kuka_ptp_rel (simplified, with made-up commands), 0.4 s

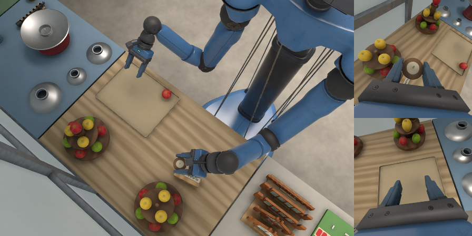R joints 63 6 131 39 -109 140, 376 -498 172, 67 0 -74, 0 -100 0, 61. L joints -19 28 108 29 -97 153, 587 -68 234, 36 -62 -70, -86 -51 1, 50. Torso joints 646. Base. Camera 760 61 1373, -26 -21 -94, -62 78 0

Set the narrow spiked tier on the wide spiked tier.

L: PTP_REL {A1 3.58, A2 10.74, A3 -20.66, A4 0.03, A5 8.42, A6 -4.81}
L: GRIP(44.3)
